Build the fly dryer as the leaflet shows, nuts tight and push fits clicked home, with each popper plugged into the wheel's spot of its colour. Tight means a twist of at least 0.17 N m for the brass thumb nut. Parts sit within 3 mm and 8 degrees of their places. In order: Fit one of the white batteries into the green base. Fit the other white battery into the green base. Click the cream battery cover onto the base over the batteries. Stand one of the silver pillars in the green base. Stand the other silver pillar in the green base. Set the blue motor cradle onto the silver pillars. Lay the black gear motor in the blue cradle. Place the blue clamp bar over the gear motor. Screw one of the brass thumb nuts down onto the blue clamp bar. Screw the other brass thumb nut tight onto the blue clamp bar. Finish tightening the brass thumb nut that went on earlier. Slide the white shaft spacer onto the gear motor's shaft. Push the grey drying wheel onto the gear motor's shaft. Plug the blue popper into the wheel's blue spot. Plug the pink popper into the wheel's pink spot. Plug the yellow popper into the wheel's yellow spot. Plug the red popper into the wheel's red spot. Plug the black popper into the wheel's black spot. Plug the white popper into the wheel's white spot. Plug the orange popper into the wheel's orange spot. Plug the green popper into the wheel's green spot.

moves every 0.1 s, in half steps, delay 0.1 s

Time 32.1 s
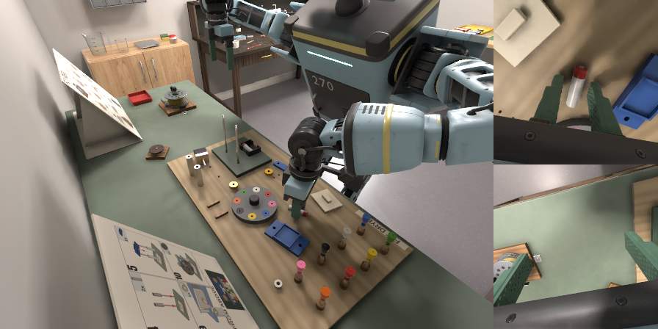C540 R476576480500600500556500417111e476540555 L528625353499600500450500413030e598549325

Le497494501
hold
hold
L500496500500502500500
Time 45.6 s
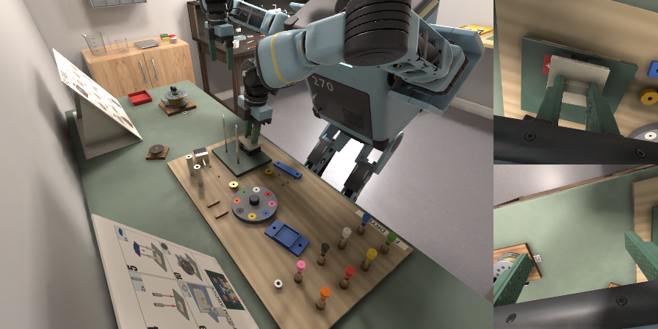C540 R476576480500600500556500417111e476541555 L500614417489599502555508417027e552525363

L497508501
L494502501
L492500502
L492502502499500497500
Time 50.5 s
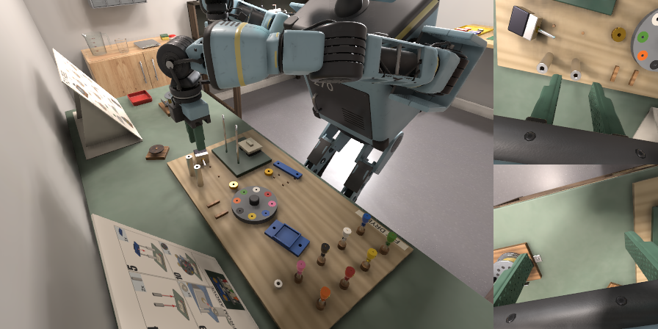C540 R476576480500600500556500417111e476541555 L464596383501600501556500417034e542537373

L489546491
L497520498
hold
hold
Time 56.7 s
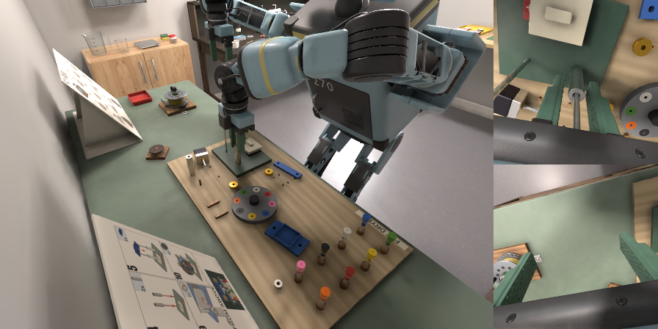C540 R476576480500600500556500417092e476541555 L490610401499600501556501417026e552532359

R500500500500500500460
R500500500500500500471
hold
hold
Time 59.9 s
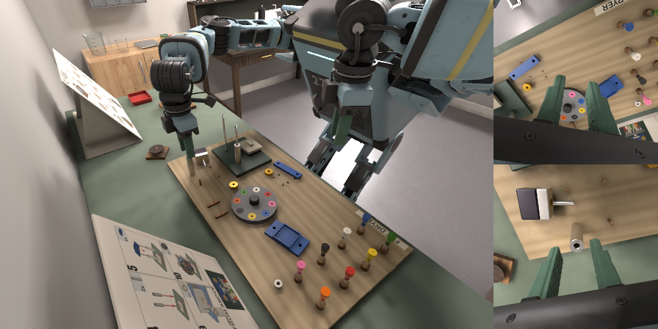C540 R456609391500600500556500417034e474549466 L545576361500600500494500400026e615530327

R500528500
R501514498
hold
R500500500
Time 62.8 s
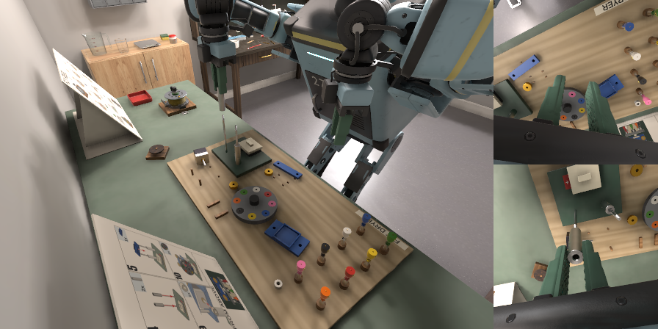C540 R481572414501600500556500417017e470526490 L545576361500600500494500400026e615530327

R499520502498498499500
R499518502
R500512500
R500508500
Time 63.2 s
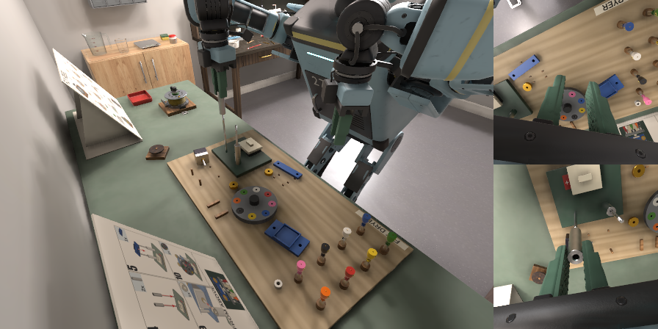C540 R481576414501600499556499417017e469528490 L545576361500600500494500400026e615530327

R500506500
R500508500
R500512500
R500508500
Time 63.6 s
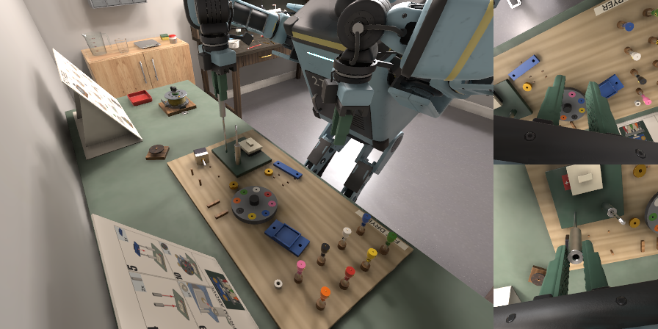C540 R481578414501600499556499417017e469529490 L545576361500600500494500400026e615530327

hold
hold
R500524500
R500552500
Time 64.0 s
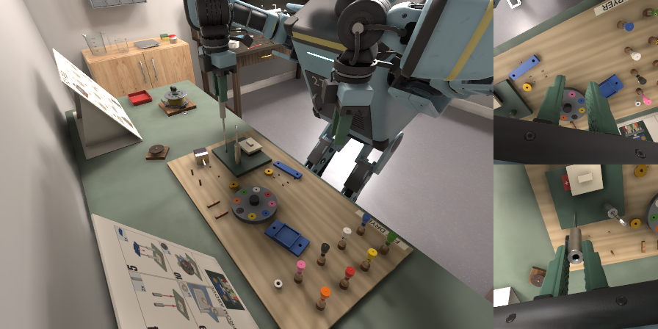C540 R481579414501600499556499417017e468529491 L545576361500600500494500400026e615530327

R498570499e490528501
R498574499e490530501
R501576498e491534496
R500576500e493532493
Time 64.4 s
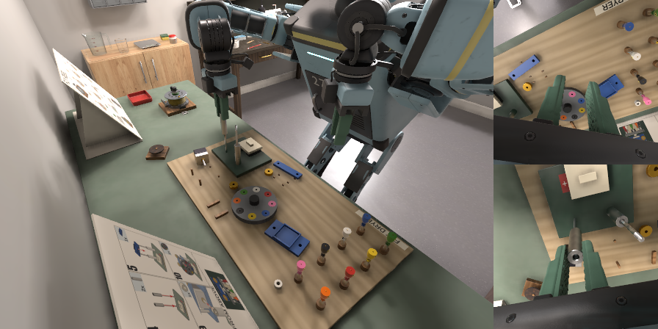C540 R481594414501600499556499417017e466536490 L545576361500600500494500400026e615530327

R500568500
R500556500
R500542500
R500528500
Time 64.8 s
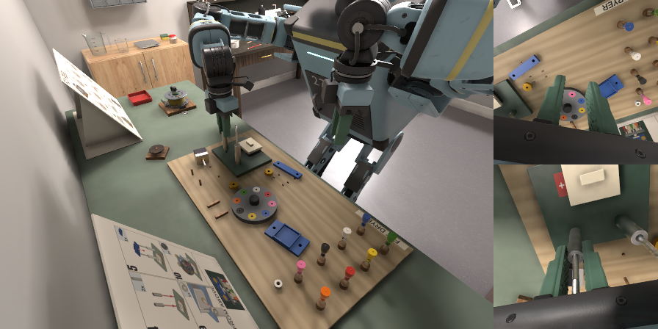C540 R481608414501600499556499417017e465542489 L545576361500600500494500400026e615530327

R501514498
R500504500
hold
hold
R500504500501500498510 L500500500500500500537
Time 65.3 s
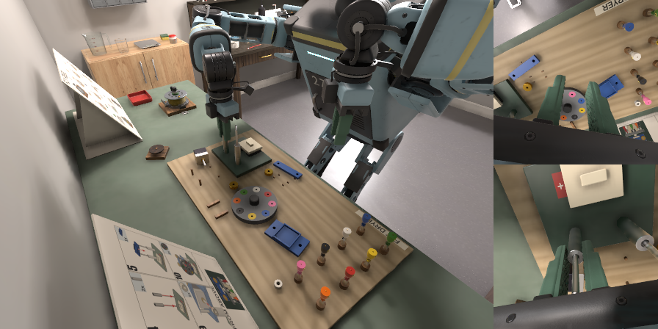C540 R481611414501600499556499417017e465544489 L545576361500600500494500400026e615530327

R500504500500500500509
R500502500500500500500
L500500500
hold
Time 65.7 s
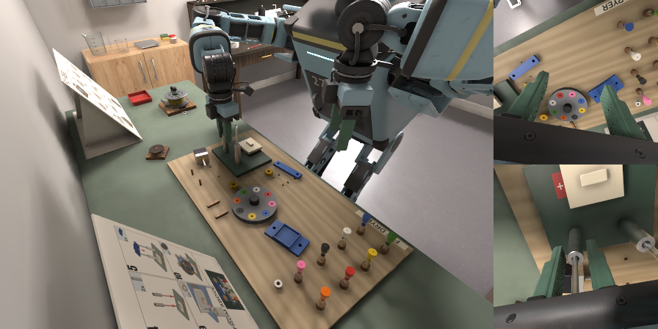C540 R481611414501600499556499417026e465545489 L545576361500600500494500400063e615530327

hold
R500484500 L491512492500506500500
R500456500 L474532474500516500500
R498426499 L456556457500528500500
R500402500 L444576444500536500500
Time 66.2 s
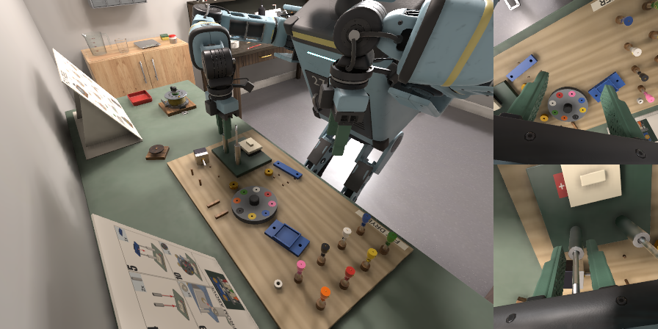C540 R481607414501600499556499417026e465543490 L543579358500600500488500401063e613532327

R499394504e514444507 L438586438500542500500e457536493
R500402512500502500500 L438590438499544502500e454534496
R495424530 L440594442499542502500e453536498
R488448554 L444596447499542502500e452542500
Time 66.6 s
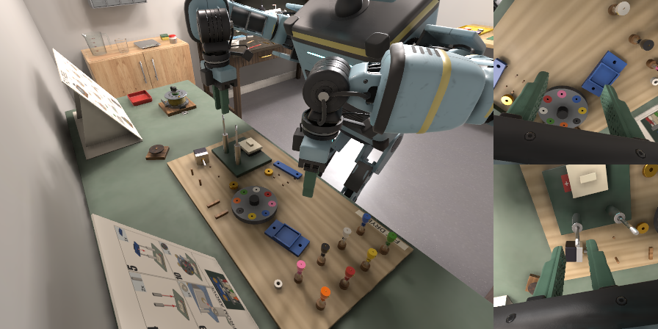C540 R481585415501600499556499417026e467532492 L529597345501600501459501409063e604540325

R483468573502502501500 L453586455499536502500e458538501
R481482583 L468566469499528502500
R482490586 L482540481499518502500
R482496589 L493518493
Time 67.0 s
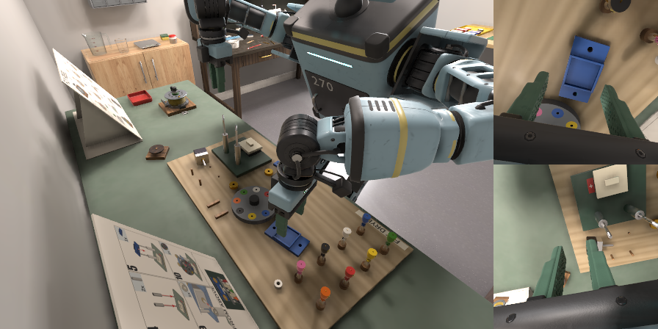C540 R477576430500600500555499416026e466529506 L519615336501600501436501423063e595548325

R480498597
R476500609e512518606
R476502613500502500500e520522611
R477500612e526528606
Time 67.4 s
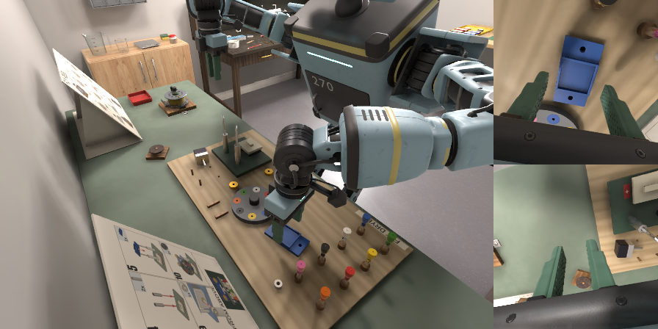C540 R473576451500600499555499416026e467533528 L518618335500600500433500425063e594549325

R481500595
R486500569503500499500
R490500541
R495500516
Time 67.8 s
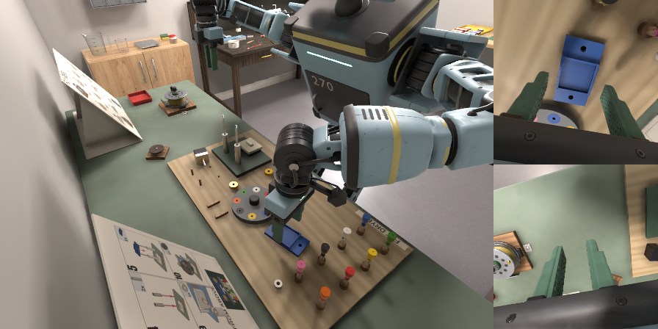C540 R468576472500600499554499416026e472539547 L518618335500600500434500425063e595549325

hold
hold
hold
L501518498
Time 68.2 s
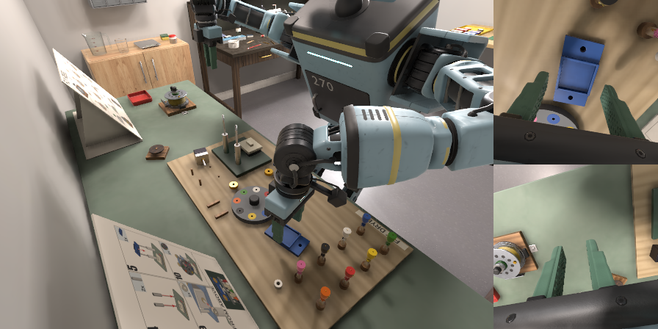C540 R468576474500600500554500416026e473540549 L519618335500600500434500425063e595549325

L501534498
L501538498
R500500500 L500530500
L500518500
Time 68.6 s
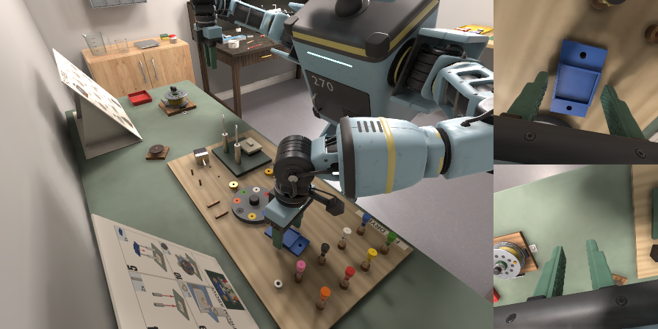C540 R468576474500600500554500416026e473540549 L519624334500600500434500425063e594552325

L500506500
hold
hold
L500500500499500502460
L500500500499500502460
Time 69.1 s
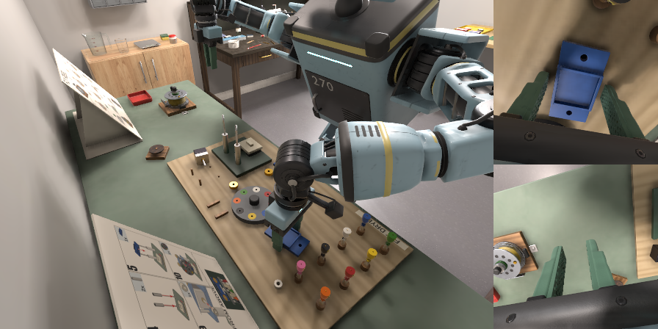C540 R468576474500600500554500416026e473540549 L519626334500600500434500425063e594553325

L500500500500500500460
L500500500500500500490
L498486503500500500490
L495462511500502500490
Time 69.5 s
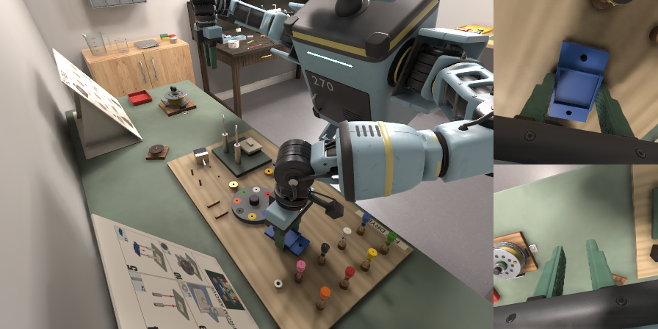C540 R468576474500600500554500416026e473540549 L519626334499600500434499425047e594553325

L488446526e489472505
L478444541500504500500e476468511
L472442558501506498500e466470516
L463436571500508500500e455466521
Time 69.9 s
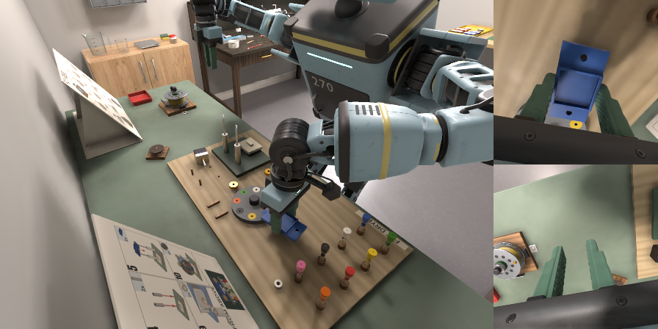C540 R468576474500600500554500416026e473540549 L516616340500600500432499426047e592548326

L461436582500508500500e449464526
L457430587500508500500
L457432591501508498500
L454432592500508500500
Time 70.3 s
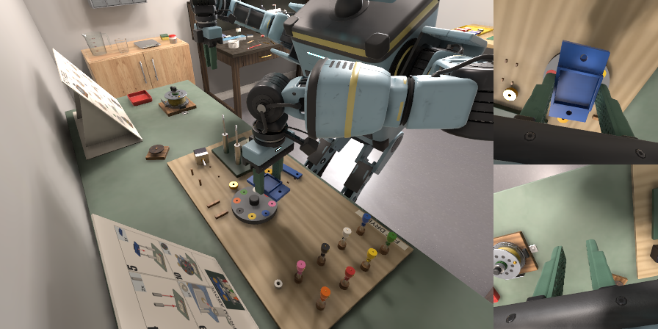C540 R468576474500600500554500416026e473540549 L508601357500600500428500431047e581540332

L454438592500508500500e437460552
L452442595500510500500
L451450597500510500500
L449464603500510500500
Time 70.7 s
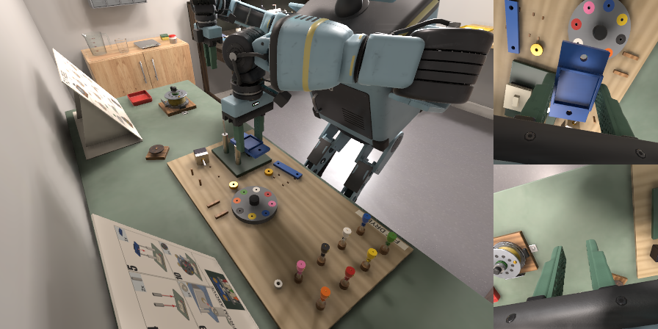C540 R468576474500600500554500416026e473540549 L497587378500600499423500436047e567532343

L448480605500510500500e435486577
L449496603502508501500e440494578
L456508589501506503500e448504569
L469514566499506502500e463508552
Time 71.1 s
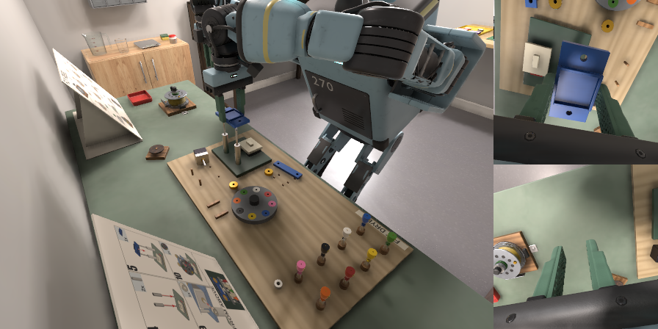C540 R468576474500600500554500416026e473540549 L486582401501600500419501441047e552530360

L482512538500504500500
L493506514
hold
hold
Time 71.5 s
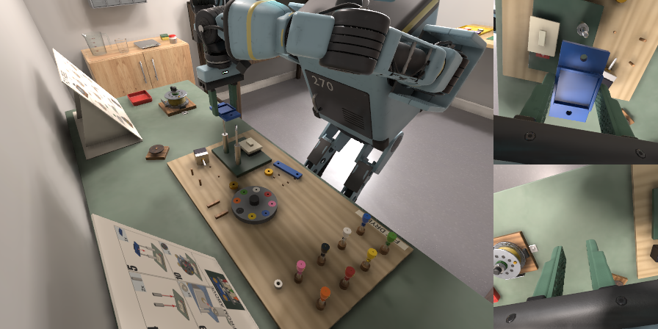C540 R468576474500600500554500416026e473540549 L482584411501600500417500444047e546531368

hold
hold
L512506486
L521512475
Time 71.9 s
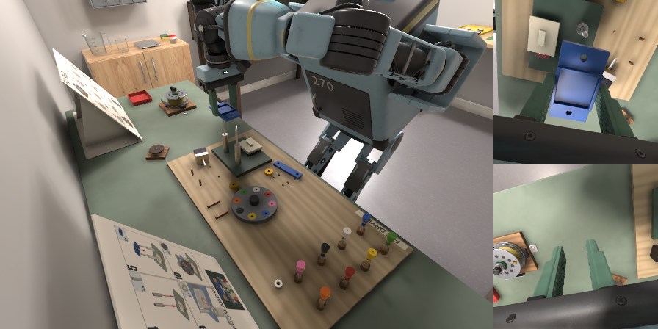C540 R468576474500600500554500416026e473540549 L482585411500600500417500444047e546531368

L515512481502500501500
L504510493
L500508500
L499506502
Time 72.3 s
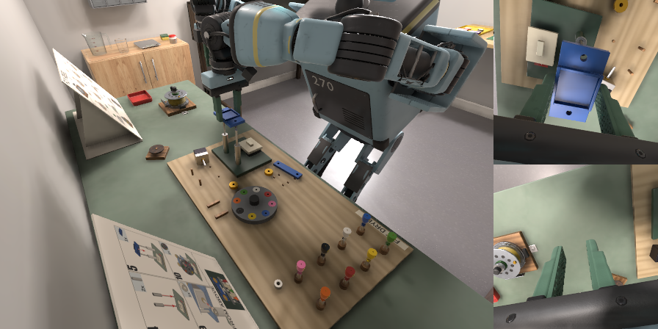C540 R468576474500600500554500416026e473540549 L485587408500600500417500444047e548533363

L500506500
L501508498
L500510500
L500512500
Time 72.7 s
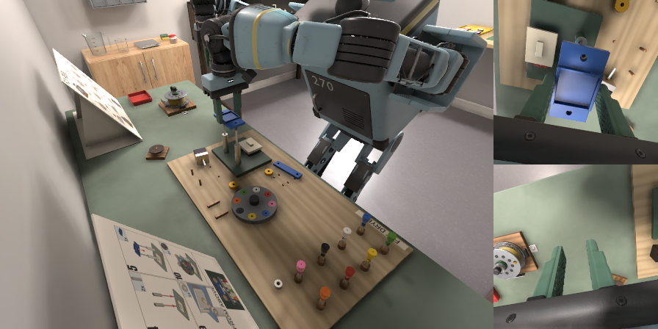C540 R468576474500600500554500416026e473540549 L485589408500600500417500444047e548533363

hold
L500502500
hold
hold
L500524500
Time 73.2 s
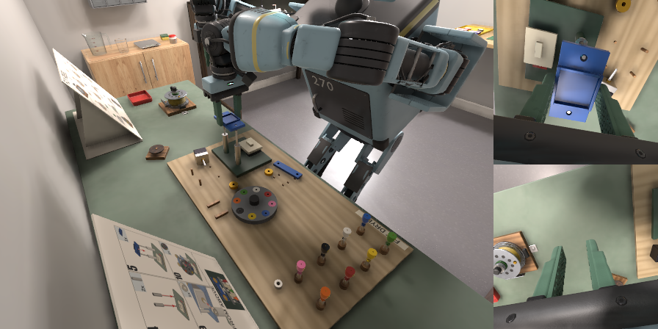C540 R468576474500600500554500416026e473540549 L485590408500600500417500444047e548534363

L500550500e498516496
L500558500
L502550501
L502540501
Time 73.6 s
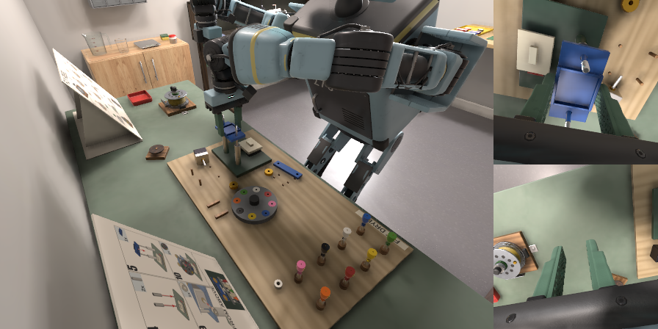C540 R468576474500600500554500416026e473540549 L485600408500600500417500444047e547538362

L500528500
L500514500
L500504500
hold
hold
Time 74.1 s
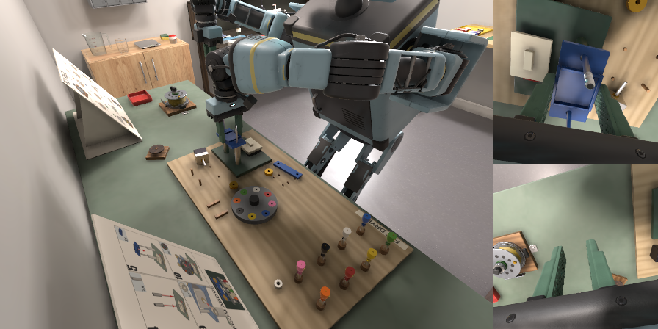C540 R468576474500600500554500416026e473540549 L485605408500600500417500444047e547541362

R500500500500502500530 L500504500500500500510
L500504500500500500507
R500500500500500500500
hold
hold
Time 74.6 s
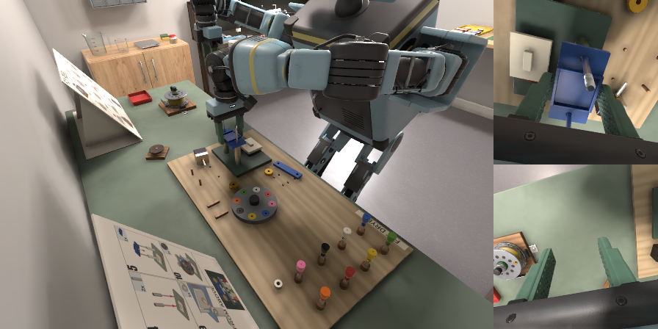C540 R468576474500600500554500416056e473540549 L485605408500600500417500444054e547541362

hold
R498502492500512500500 L500484500
R498506475500532500500 L500454500
R495512456500554500500e485482464 L503434495e512462503
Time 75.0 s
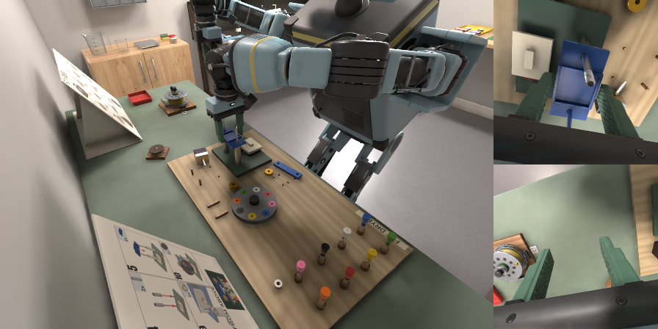C540 R467576472500600500547500412056e473540548 L485603408500600500417500444054e547541361

R494518443500574500500e484478451 L511430490
R494522436499584502500e483480446 L521434483
R494528436499588502500 L531444475
R492530435500590500500 L545450465
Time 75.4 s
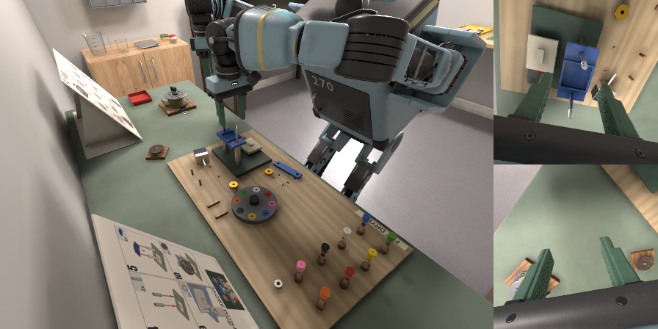C540 R466581460500600500492500400056e469536538 L488588405500600500417500444054e550532360

R494530436498588499500 L556454458
R494530436497588501500e491486444 L568458447
R494532436499588502500 L585466436
R495530435499588502500 L595478428e593490432
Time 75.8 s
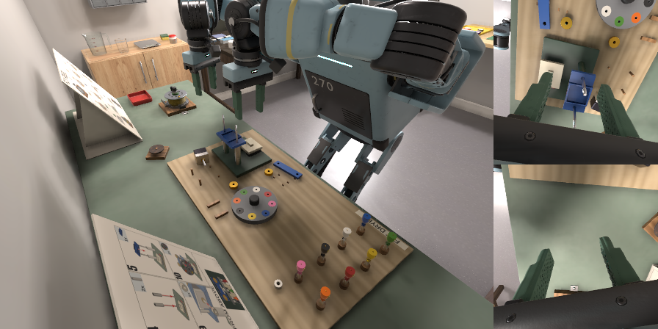C540 R465588446501600500431501427056e466534525 L502578395499600500417499444054e562527350

R495532435499588502500 L597490425e600498434
R493532438499588502500 L598496423e604508439
R495534439499588502500 L600500424e607518446
R495534439497588501500 L599500426e611520455
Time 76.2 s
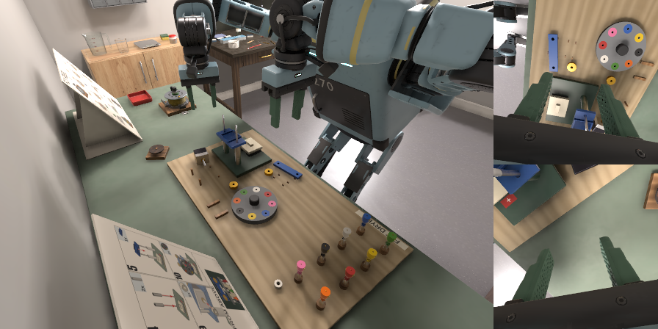C540 R464595432500600501401500486056e465532510 L523576378499600500417499444054e584527335

R495536439497590501500 L595500428e610526464
R493536441499590502500 L581502438e599526474
R494540443500588500500 L562502452
R493542448497586501500 L536500471
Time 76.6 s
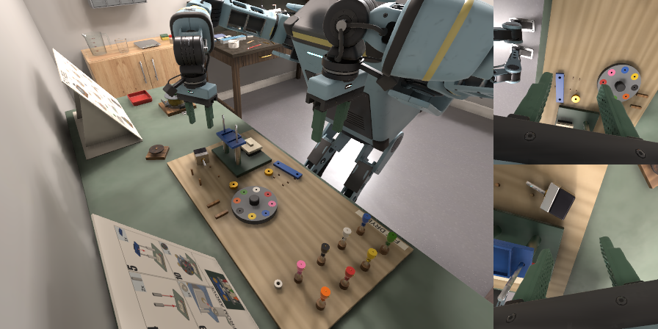C540 R463603418500600500415500552056e466534496 L542576363499600500417499444054e608532327

R495546453499586502500 L515502488
R495540463500574500500 L501500498
R496532473499554502500e508508469
R497520486499532502500e505504482
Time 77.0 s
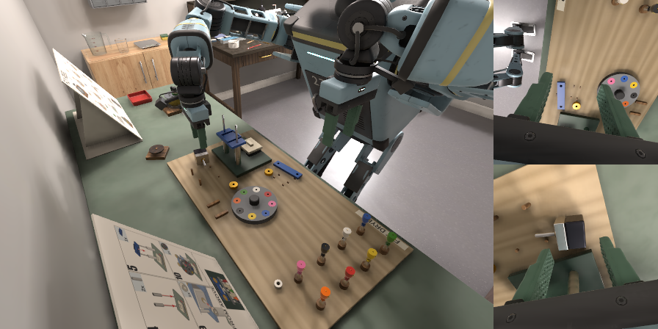C540 R462612409500600501458500591056e467538484 L545576361500600500417499444054e614534326

R501508496498512499500e502500494
Re500498500
R500498500499500502500
hold
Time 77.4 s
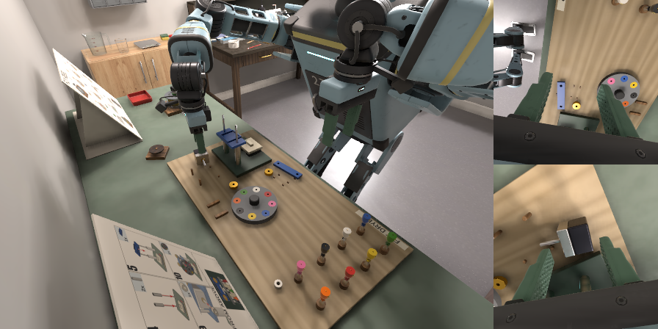C540 R462614408500600500467500595056e468538482 L545576361500600500417500444054e614534326

R500500500
R499510502501498498500
R497526501502494497500
R497534498501492498500
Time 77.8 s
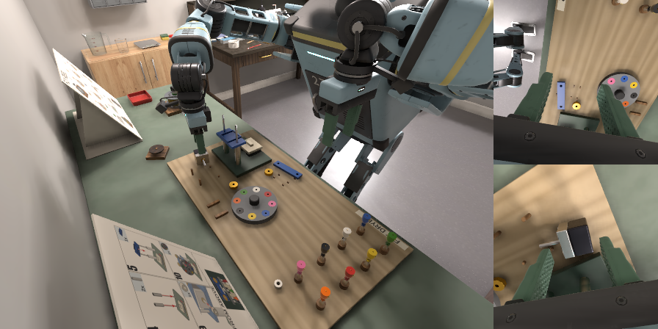C540 R461616408501600500466500594056e468538482 L545576361500600500417500444054e614534326

R498534499
R500522500
R500510500
hold
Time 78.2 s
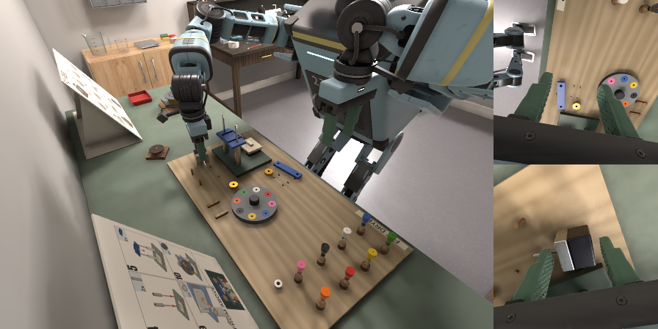C540 R461621408501600501464500593056e468542481 L545576361500600500417500444054e614534326

hold
hold
R500500500501500498460
R500500500501500498460
R501500498500500500460
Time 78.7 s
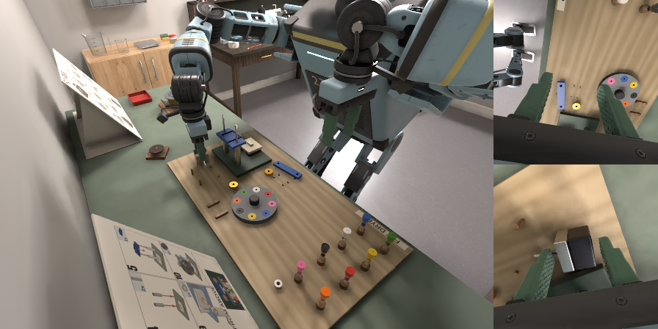C540 R461622408501600501464500593048e468542481 L545576361500600500417500444054e614534326

R500500500500500500490
R500482500500496500490
R500454500499492502490
R502424501499482502500
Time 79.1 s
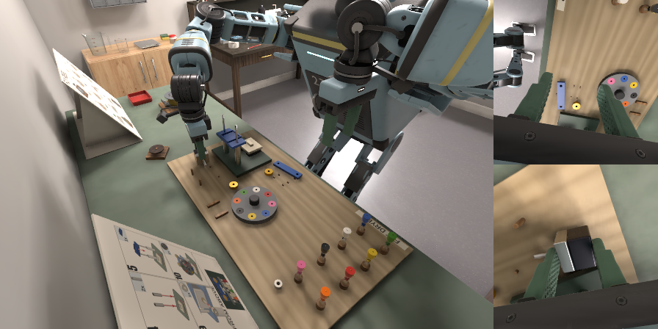C540 R461620407502600501463500593040e468542481 L545576361500600500417500444054e614534326

R502408501502470501500
R500394500501458503500
R498382499501448503500
R500380500502446504500
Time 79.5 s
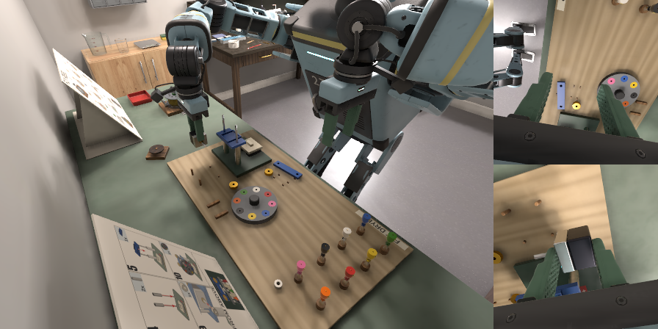C540 R461601407499600501443499582040e469533483 L545576361500600500417500444054e614534326

R503388499502448504500
R509396501502450504500e521456497
R519400500503446502500e524456496
R537412498505444503500
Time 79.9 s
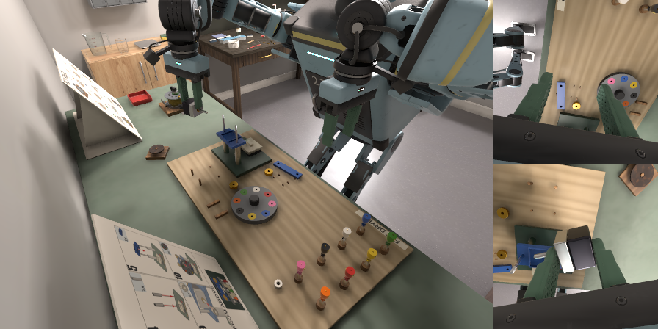C540 R462576407496600501415496553040e473524484 L545576361500600500417500444054e614534326

R561432495504442505500
R578466494504442505500
R583508494505442503500
R570548496508442503500
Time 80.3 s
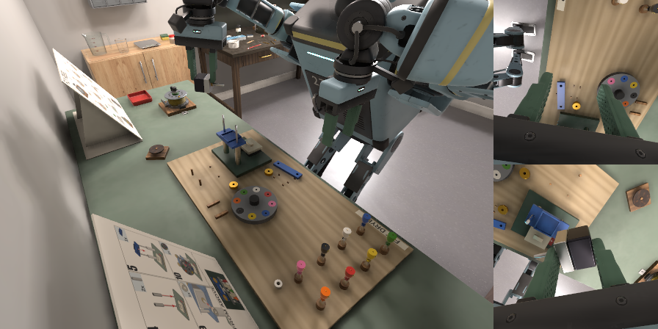C540 R474562407492600501401492511040e477517483 L545576361500600500417500444054e614534326

R548576496508444503500
R528592497506446502500e484534492
R513598499506450502500e483538493
R504588501506458502500
